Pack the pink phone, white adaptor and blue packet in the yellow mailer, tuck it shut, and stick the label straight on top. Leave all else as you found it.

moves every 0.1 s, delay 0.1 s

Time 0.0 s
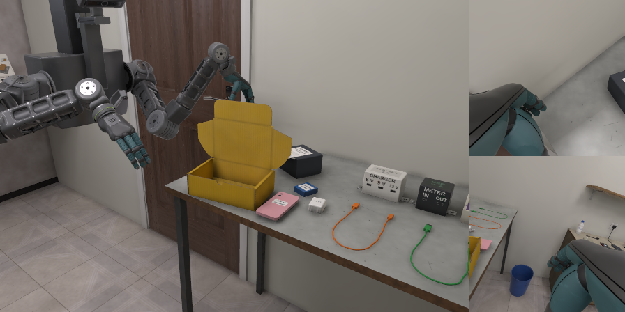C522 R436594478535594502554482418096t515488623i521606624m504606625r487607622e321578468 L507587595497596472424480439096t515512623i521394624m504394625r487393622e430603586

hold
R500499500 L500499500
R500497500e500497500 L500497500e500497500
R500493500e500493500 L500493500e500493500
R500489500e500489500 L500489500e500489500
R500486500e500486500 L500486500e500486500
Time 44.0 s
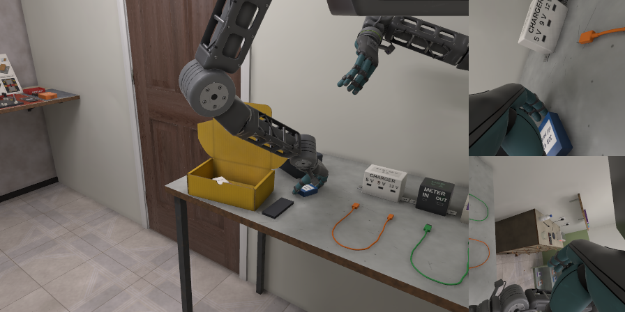C522 R577546490442581494503494400096t515488623i521606624m504606625r487607622e678529480 L559632507474587542415500447074t515497624i521407625m504408626r487409622e488537436

Lt500489500i500512500m500512500r500512500
Lt500497500i501512500m500505500r500505500
Lt501500500i501500500m500501499
Lt500495500i501498500m500501499
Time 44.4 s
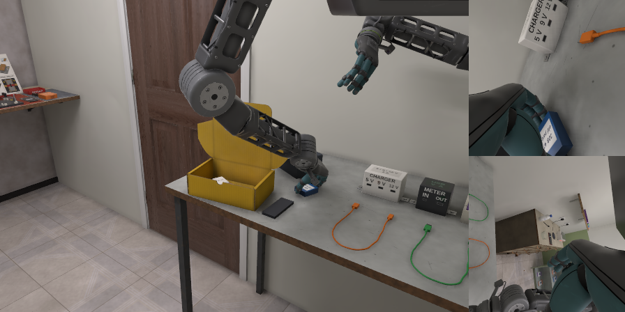C522 R577546491442581494503494400096t515488623i521606624m504606625r487607622e678529480 L559632507474587543415501447055t515489625i520419626m504419626r487421622e488537436

Lt500489499i501500500m500502499
L500500500t500489499i500502500m500503499
L500497500t500489499i500506500m500507499r500503500
L500492500m500508499
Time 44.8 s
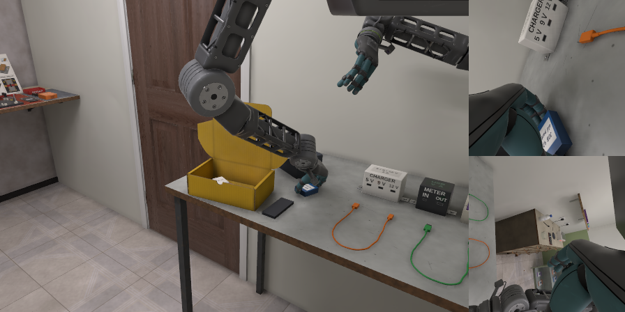C522 R577546490442581494503494400096t515488623i521606624m504606625r487607622e678529480 L559631507474587542415500447054t515486624i521417625m504417625r487421622e488537436

L500487500t500489499
L500484500
L500478500
L500472500
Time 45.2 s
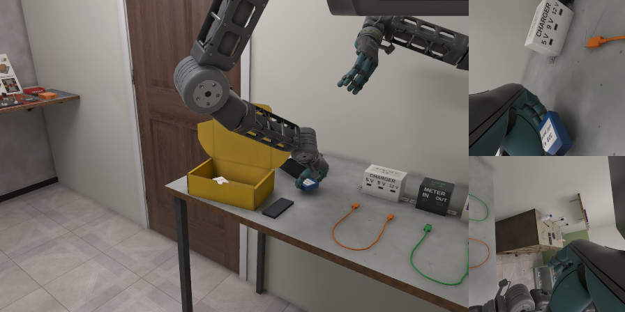C522 R577546490442581494503494400096t515488623i521606624m504606625r487607622e678529480 L559627507474587542415500447053t515486624i521418625m504419625r487424622e485535436

L500469500e484490506
L500471500
L500481501
hold
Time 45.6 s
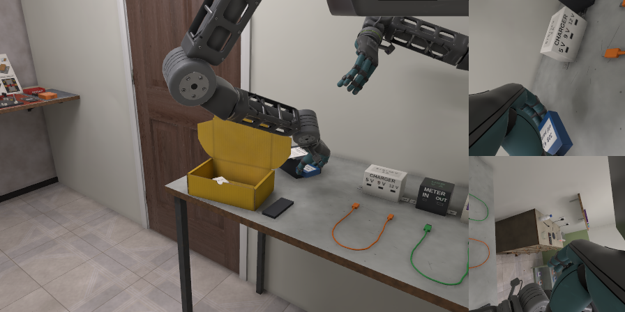C522 R577546490442581494503494400096t515488623i521606624m504606625r487607622e678529480 L559615507474587542415500447053t515486625i521418625m504419625r487424622e479531438

hold
L500500500
L501499497
L505495482500496500500
L507490466500491500500
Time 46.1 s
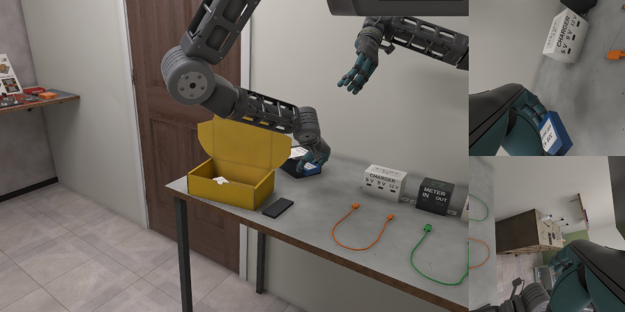C522 R577546490442581494503494400096t515488623i521606624m504606625r487607622e678529481 L559613507474587542415500447053t515486625i521418625m504419625r487424622e478531438

L498485455500488500500
L483481457500486500500
L466480466500486501500e479480472
L456481476500486501500e472474481
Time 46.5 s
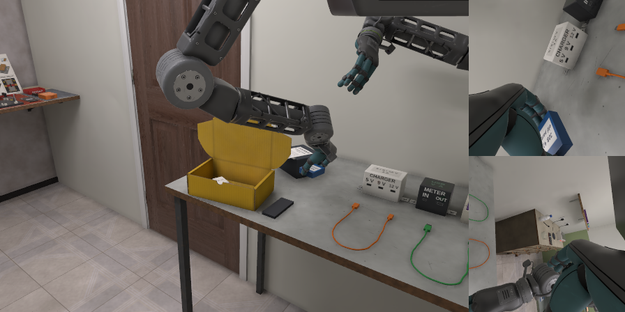C522 R577546490442581494503494400096t515488623i521606624m504606625r487607622e678529481 L557607491468587537425500434053t515486625i521418625m504419625r487424622e477530425

L450484487501487500500e470470488
L447488496500488500500
L446492506500489500500t499488499m501506500
L446496514500490501500
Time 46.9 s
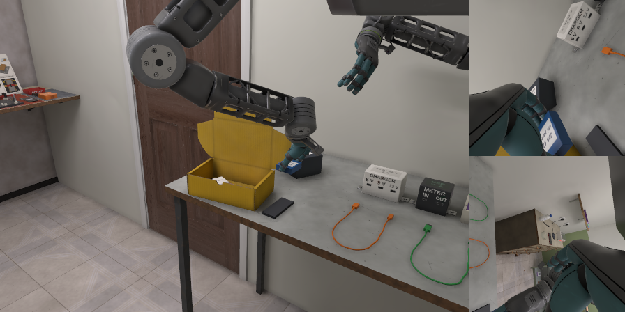C522 R577546490442581494503494400096t515488623i521606624m504606625r487607622e678528480 L537600483461587531438500421053t515486625i521418625m504419625r487424622e465518419

L449500522500490501500
L453504527500490500500
L460506530500491500500
L468507527500493500500
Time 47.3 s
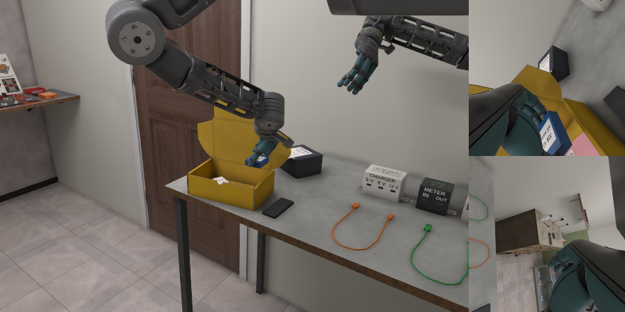C522 R577546490442581494503494400096t515488623i521606624m504606625r487607622e678528480 L515600491457587525450500413053t515486625i521418626m504418626r487424622e457508421

L483505518
L494502506
hold
hold
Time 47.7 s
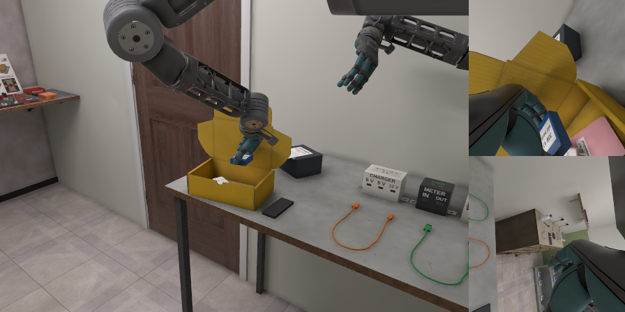C522 R577546490442581494503494400096t515488623i521606624m504606625r487607622e678528480 L507602499455587522456500410053t514486625i521418626m504418626r487424622e456507423

L503515503
L505530506e515522503
L506536506e517525504
L503534505
